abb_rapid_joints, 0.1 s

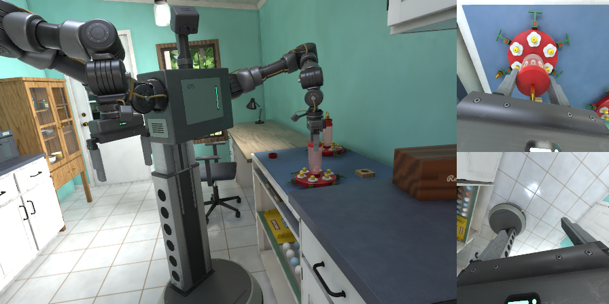R joints -3 119 8 135 -71 23 142, 315 -472 309, 0 0 -100, 0 -100 0, 110. L joints 114 41 -127 118 -63 6 -165, 461 305 182, 0 0 -100, -53 85 0, 58. Torso joints 776. Base. Camera 893 -768 481, -63 73 -25, 77 63 -10
T_ROB_R: MoveAbsJ [-3.2,119.1,7.8,135.0,-71.1,22.8,141.7], vmax, fine, tool0;
T_ROB_R: g_MoveTo 110.0;
T_ROB_L: MoveAbsJ [113.9,41.0,-127.1,118.3,-63.3,6.4,-164.8], vmax, fine, tool0;
T_ROB_L: g_MoveTo 57.6;
Set_torso [775.6];
Set_base [0.0,0.0,0.0];

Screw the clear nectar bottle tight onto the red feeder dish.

T_ROB_R: MoveAbsJ [-3.0,119.1,7.8,135.1,-71.2,22.9,141.7], vmax, fine, tool0;
T_ROB_L: MoveAbsJ [114.1,41.1,-127.1,118.5,-63.5,6.4,-165.3], vmax, fine, tool0;
T_ROB_L: g_MoveTo 71.6;
Set_base [-0.2,0.0,0.0];
